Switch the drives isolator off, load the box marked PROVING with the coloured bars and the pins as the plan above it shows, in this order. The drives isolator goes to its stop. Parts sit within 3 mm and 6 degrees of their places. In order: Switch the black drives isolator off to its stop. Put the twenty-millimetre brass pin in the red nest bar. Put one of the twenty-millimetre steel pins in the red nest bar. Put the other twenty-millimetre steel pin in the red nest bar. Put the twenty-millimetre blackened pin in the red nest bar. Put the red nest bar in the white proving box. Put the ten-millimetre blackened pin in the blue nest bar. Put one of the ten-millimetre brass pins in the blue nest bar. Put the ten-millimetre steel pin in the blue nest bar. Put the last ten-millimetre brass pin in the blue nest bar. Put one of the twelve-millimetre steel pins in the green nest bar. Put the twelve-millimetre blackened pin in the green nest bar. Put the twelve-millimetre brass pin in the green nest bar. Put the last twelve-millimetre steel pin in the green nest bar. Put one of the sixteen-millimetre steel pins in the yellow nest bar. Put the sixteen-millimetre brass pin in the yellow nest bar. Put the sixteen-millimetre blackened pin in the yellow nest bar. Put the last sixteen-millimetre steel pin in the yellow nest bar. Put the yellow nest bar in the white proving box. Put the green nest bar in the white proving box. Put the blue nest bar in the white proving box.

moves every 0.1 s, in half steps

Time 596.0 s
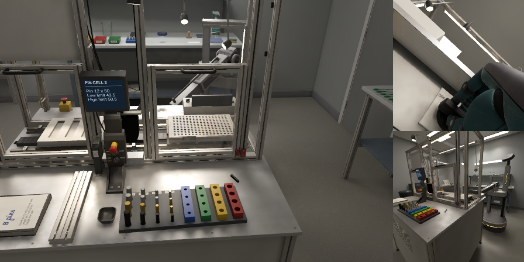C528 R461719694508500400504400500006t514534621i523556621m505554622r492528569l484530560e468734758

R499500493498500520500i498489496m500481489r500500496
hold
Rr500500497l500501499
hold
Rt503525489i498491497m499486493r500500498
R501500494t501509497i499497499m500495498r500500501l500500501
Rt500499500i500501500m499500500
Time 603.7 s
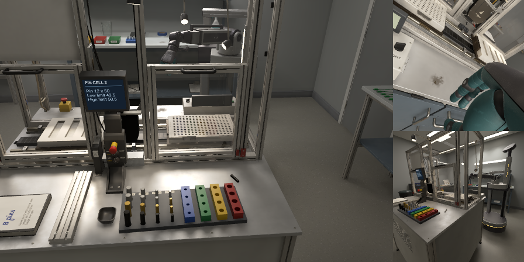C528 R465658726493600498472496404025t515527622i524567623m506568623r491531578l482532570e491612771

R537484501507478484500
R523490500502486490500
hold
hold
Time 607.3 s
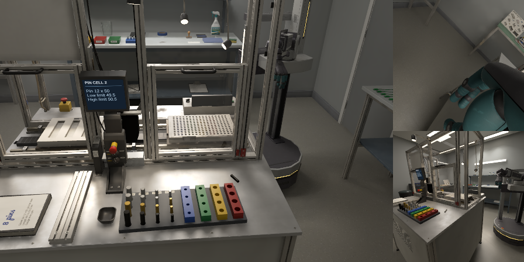C528 R624656673501600501521500402025t515527622i524567623m506568623r491531578l482532570e624609722

B516502497
B520502496
B524503495
B528503494
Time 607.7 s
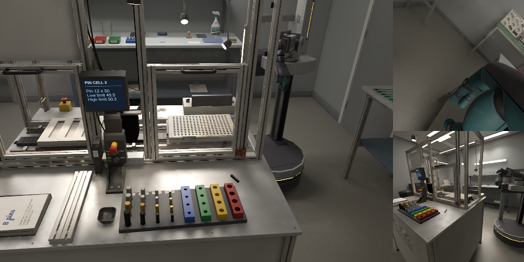C528 R625656667501600501520500402025t515527622i524567623m506568623r491531578l482532570e626609715

B532504493
B536504492
B540505491
B543505491
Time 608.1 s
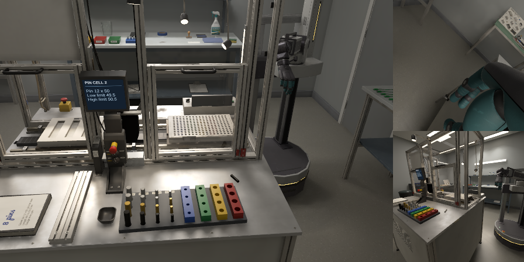C528 R628656651501600501517501401025t515527622i524567623m506568623r491531578l482532570e630609702

B546505490
B549506489
B553506489
B556506488
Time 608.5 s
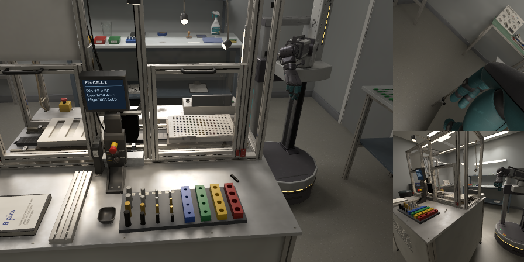C528 R631656635501600501514500401025t515527622i524567623m506568623r491531578l482532570e634609683

B558507487
B560507487
B562507487
B565507486
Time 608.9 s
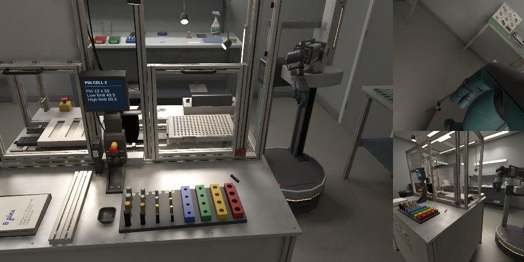C528 R634656609501600501510500401025t515527622i524567623m506568623r491531578l482532570e639609660

B567507485
B568508485
B569508485
B570508485
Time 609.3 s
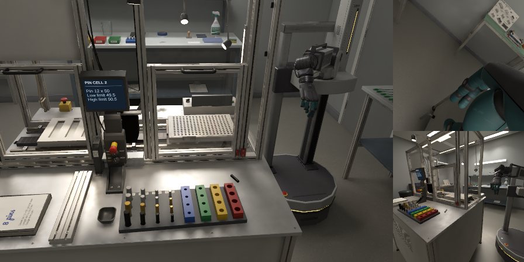C528 R636656583501600501505500400025t515527622i524567623m506568623r491531578l482532570e644609634

B571508485
B572508485
B572508485
B572508484
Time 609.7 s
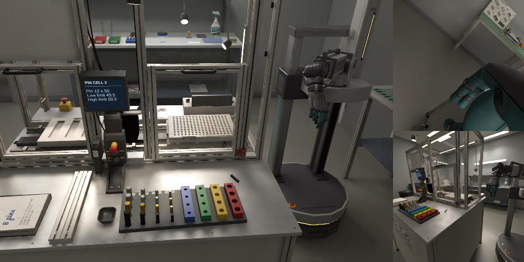C528 R637656556501600501501501400025t515527622i524567623m506568623r491531578l482532570e647609607

B572508484
B571508485
B570508485
B570507485
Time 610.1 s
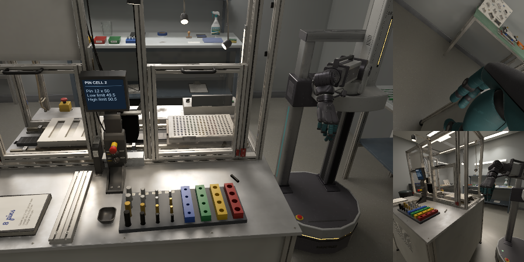C528 R637656529501600501496501400025t515527622i524567623m506568623r491531578l482532570e649609579

B569507485
B567508485
B565508486
B563507487
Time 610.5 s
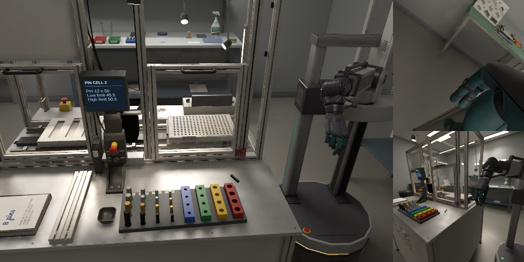C528 R636656504501600501492501400025t515527622i524567623m506568623r491531578l482532570e650609553

B561506487
B559506487
B556507488
B553507489
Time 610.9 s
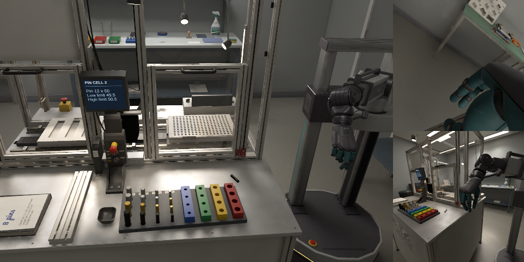C528 R633656484501600501488501401025t515527622i524567623m506568623r491531578l482532570e649609530

B551506489
B548505489
B544505490
B540505491
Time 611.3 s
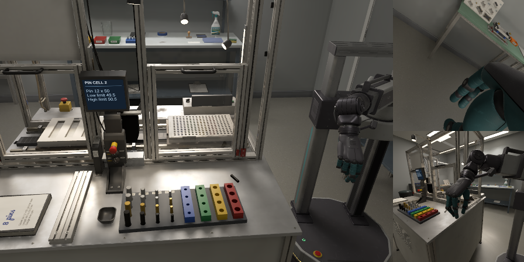C528 R631656464501600501485501401025t515527622i524567623m506568623r491531578l482532570e648609511

B537504492
B534504493
B530504494
B525503495
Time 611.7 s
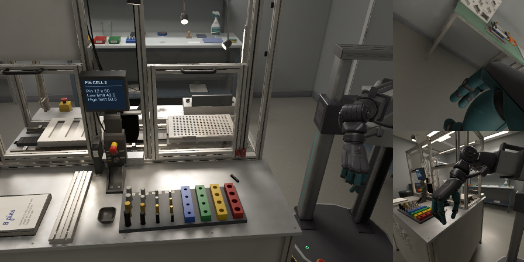C528 R629656452501600501483501401025t515527622i524567623m506568623r491531578l482532570e648609498

B521502495
B517502496
B513502497
B509501498
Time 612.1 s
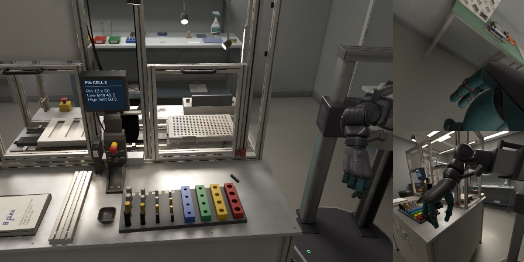C528 R628656447501600501482501402025t515527622i524567623m506568623r491531578l482532570e647609491

B505500499
B503501499
B503502497
B506504494
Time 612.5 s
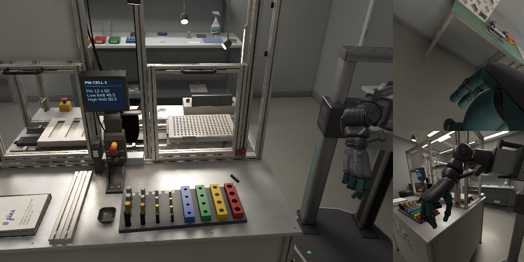C528 R627656445501600500481500402025t515527622i524567623m506568623r491531578l482532570e647609490

B510506490
B514508486
B517510482
B520513479
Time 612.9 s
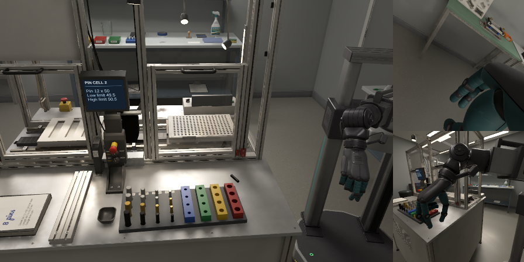C528 R624656443501600500476501403025t515527622i524567623m506568623r491531578l482532570e646609487

B524515476
B527516472
B531518469
B534520466
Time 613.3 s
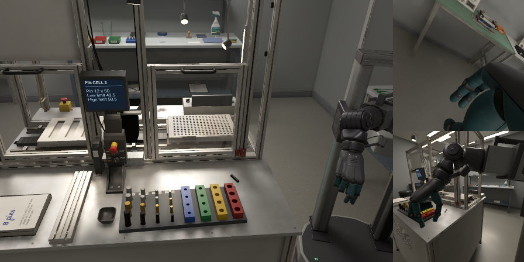C528 R619656439501600500468500405025t515527622i524567623m506568623r491531578l482532570e645609481

B537522463
B540524460
B543525457
B546526454
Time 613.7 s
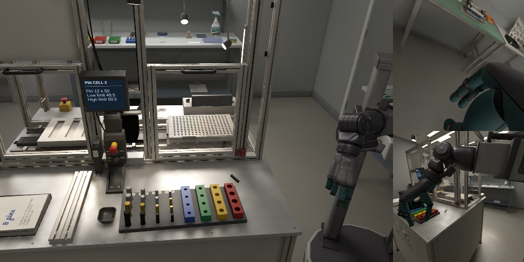C528 R613656435501600500458500409025t515527622i524567623m506568623r491531578l482532570e642609474

B548528452
B550529450
B553530447
B556531445
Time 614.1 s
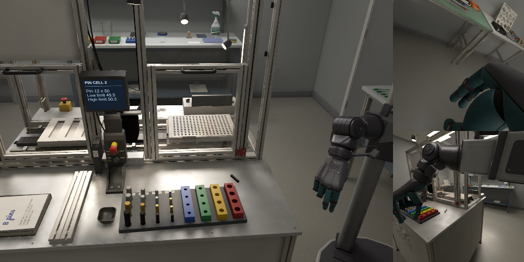C528 R601656431501600500443500418025t515527622i524567623m506568623r491531578l482532570e637609465

B557532443
B559533441
B561534440
B562535439
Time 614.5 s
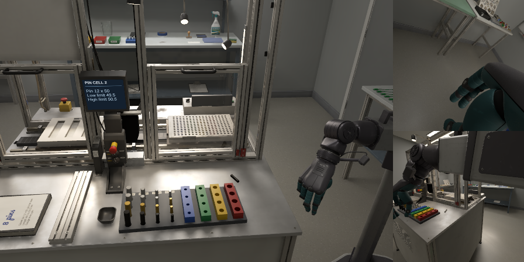C528 R588656428501600500429500429025t515527622i524567623m506568623r491531578l482532570e629609455

B563535437
B564535436
B565536435
B566537435
